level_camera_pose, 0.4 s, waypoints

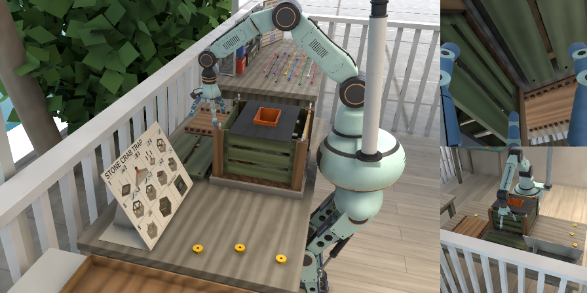R -24 726 1642, 3 100 0, -26 1 97, 142, tips 0 -82 147, 71 41 147, -71 41 146. Base. Camera 951, 1 47 88, 100 -3 0
R494682660503600500474501597142t500500500i500500500m500500500 B500500500

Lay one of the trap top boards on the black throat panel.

R493723661502600500475500597142
